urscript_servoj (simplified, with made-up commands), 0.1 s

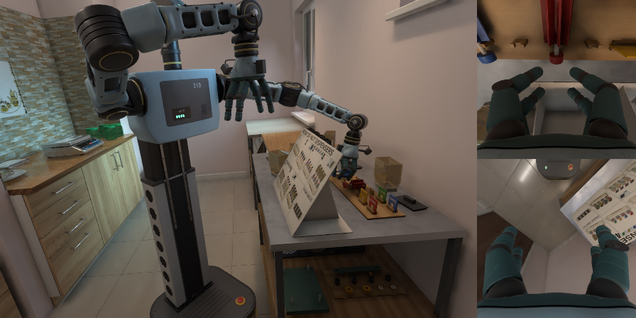R joints 116 20 -90 95 115 -96 -14, 411 -18 410, 0 0 -100, 0 100 0, 112, tips 19 -66 131, 19 66 131, -19 66 131, -19 -66 131. L joints 72 59 -96 57 -76 78 -51, 470 460 81, -17 -17 -97, 70 -71 0, 38, tips 19 27 131, 19 -27 131, -19 -27 131, -19 26 131. Torso joints 759. Base. Camera 847 -518 494, -67 68 -30, 73 68 -9
right: servoj([2.0298, 0.3545, -1.5788, 1.6537, 2.0132, -1.6832, -0.2476])
right: rq_move(0)
right: set_thumb([0.019, -0.066, 0.131])
right: set_index([0.019, 0.066, 0.131])
right: set_middle([-0.019, 0.066, 0.131])
right: set_ring([-0.019, -0.066, 0.131])
left: servoj([1.2599, 1.0259, -1.6811, 0.9872, -1.3300, 1.3537, -0.8910])
left: rq_move(169)
left: set_thumb([0.019, 0.027, 0.131])
left: set_index([0.019, -0.027, 0.131])
left: set_middle([-0.019, -0.027, 0.131])
left: set_ring([-0.019, 0.026, 0.131])
set_torso([0.759])
set_base([0.000, 0.000, 0.0000])

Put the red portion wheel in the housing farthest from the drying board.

left: servoj([1.1943, 0.9659, -1.6795, 0.8927, -1.3115, 1.3031, -0.9343])
left: set_ring([-0.019, 0.027, 0.131])
set_base([0.000, 0.000, 0.0005])
